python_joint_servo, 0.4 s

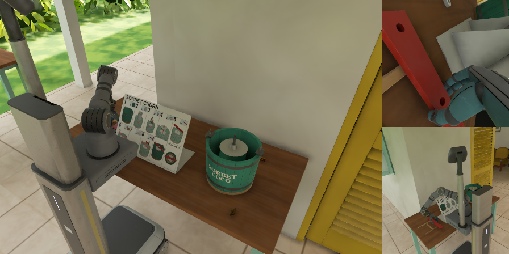R joints -29 63 22 80 -28 81 144, 333 238 742, -38 8 -92, -3 -100 -8, 36, tips 13 14 105, 18 62 106, 3 63 106. Torso joints 524. Base. Camera -534 -837 1700, 69 43 -59, 53 -85 1
arm.servo_j([-0.502, 1.096, 0.383, 1.399, -0.484, 1.413, 2.517])
arm.gripper.move(0.036)
arm.move_thumb(0.013, 0.014, 0.105)
arm.move_index(0.018, 0.062, 0.106)
arm.move_middle(0.003, 0.063, 0.106)
torso.move(0.524)
base.move(0.000, 0.000, 0.000)

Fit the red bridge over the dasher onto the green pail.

arm.servo_j([-0.499, 1.072, 0.388, 1.408, -0.478, 1.426, 2.514])
arm.gripper.move(0.018)
arm.move_thumb(0.014, 0.032, 0.101)
arm.move_index(0.018, 0.049, 0.102)
arm.move_middle(0.003, 0.054, 0.103)
